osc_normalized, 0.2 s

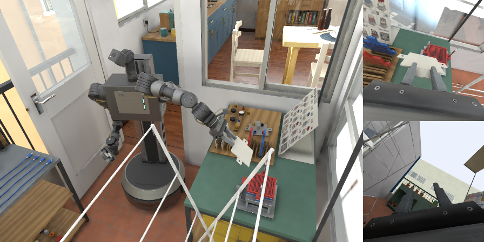R 344 -174 712, 81 19 55, -31 -67 68, 50. L 498 628 1038, 18 73 -66, 97 -24 0, 35. Base. Camera 1454 572 1862, -79 -16 -59, -15 99 -6

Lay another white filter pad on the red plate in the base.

[0.000, 0.000, 0.000, 0.000, 0.000, 0.000, 0.09, 0.161, 0.016, 0.046, 0.223, -0.046, 0.001, 0.54, 0.000, 0.000, 0.000]
